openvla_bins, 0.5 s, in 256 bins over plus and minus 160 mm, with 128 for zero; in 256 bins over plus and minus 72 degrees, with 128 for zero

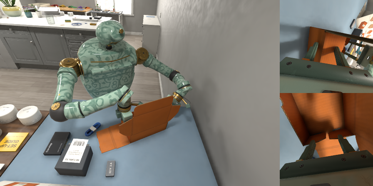R -83 173 747, -4 78 62, 42 58 -70, 69. L 141 133 805, -60 79 8, -61 -39 -69, 50. Base. Camera 690, 5 -78 -63

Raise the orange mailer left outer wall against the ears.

128 128 128 128 128 128 163 124 137 135 139 151 91 94 128 128 128
